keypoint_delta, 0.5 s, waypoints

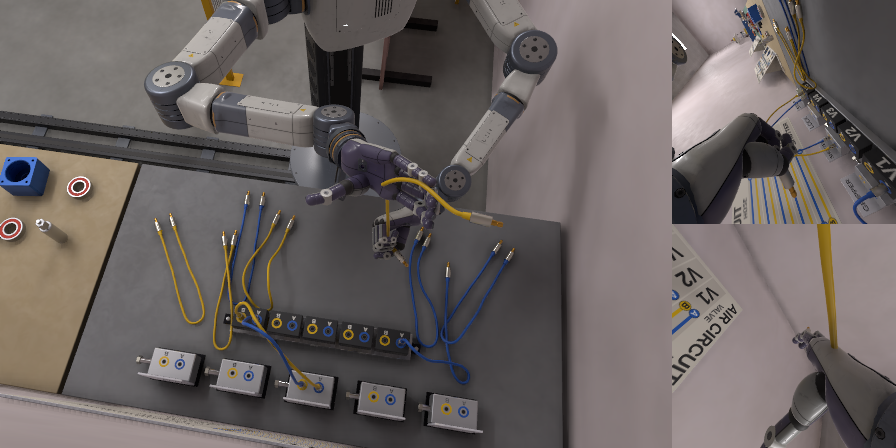R 36 622 272, -28 -49 -83, 96 -13 -25, 96, tips 15 -36 107, 21 129 108, 4 130 109, -13 130 106, -30 124 85. L 91 1007 328, -22 23 -95, 97 -2 -24, 0, tips 34 -65 102, 20 -42 64, 5 -40 64, -10 -38 58, -22 -37 55. Base. Camera 1184, -1 92 38, 100 1 0

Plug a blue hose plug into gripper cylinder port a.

R498479499497511497497508496t500500500i500501499r500500499l500499500 L501510502500497498500497498t499502502i503498500m501500500r500500500l500500500
